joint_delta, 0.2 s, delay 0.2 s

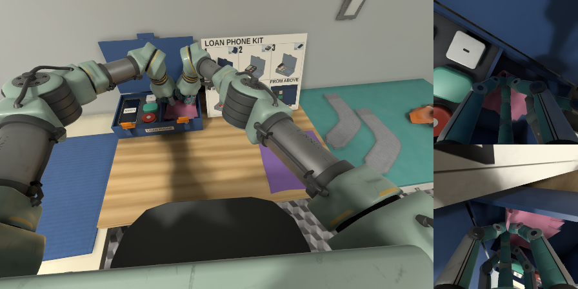R joints 82 -16 -78 16 -124 72 35, 721 90 59, 35 25 -90, -87 43 -22, 1, tips 0 -6 145, 5 9 147, -9 4 147. L joints 87 20 -97 62 -127 78 -3, 713 161 60, 37 1 -93, 83 -45 33, 1, tips 0 10 146, 6 -3 147, -8 -4 146. Torso joints 378. Base. Head -4 53. Camera 102 -3 544, 59 -4 -80, -7 -100 0

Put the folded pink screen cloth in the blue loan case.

R499562512649434548573526t500483502i516501500m490508499 L520510498531498520511526t500511501i514491499m489493501 T502 B500500500 E499500
